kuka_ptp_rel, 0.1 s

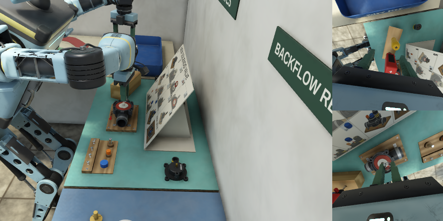R joints 131 25 -101 112 97 -81 95, 436 -66 123, 0 0 -100, -18 -98 0, 18. L joints 135 56 -81 125 -70 102 -36, 389 234 249, 0 0 -100, 95 -32 0, 69. Torso joints 370. Base. Camera 580 -1047 703, 2 84 -54, 100 3 8

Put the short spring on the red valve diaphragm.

R: PTP_REL {A1 -0.36, A2 -1.11, A3 -0.04, A4 -0.24, A5 -0.37, A6 0.20, A7 -1.89}
R: GRIP(13.9)
L: GRIP(69.1)
